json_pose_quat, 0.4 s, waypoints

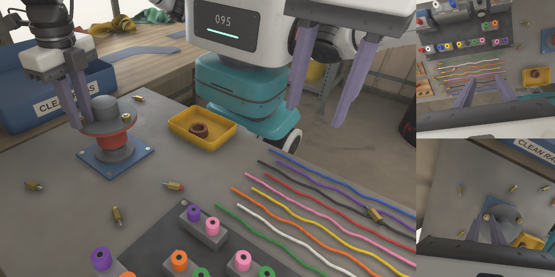R 525 -89 982, 0 0 -100, -96 -27 0, 23. L 379 340 1118, 0 0 -100, 0 -100 0, 56. Base. Camera 740 432 1326, -62 -49 -62, -63 77 2
{"right": {"position": [0.525, -0.089, 0.982], "rotation": [0.000, 0.797, -0.605, 0.000], "gripper": 0.023}, "left": {"position": [0.379, 0.340, 1.118], "rotation": [0.001, 1.000, 0.001, 0.001], "gripper": 0.056}, "base": [0.000, 0.000, 0.000]}

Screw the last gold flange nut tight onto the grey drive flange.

{"right": {"position": [0.526, -0.090, 0.982], "rotation": [0.001, 0.918, -0.398, 0.001], "gripper": 0.000}, "left": {"position": [0.379, 0.339, 1.119]}, "base": [0.000, 0.000, 0.001]}
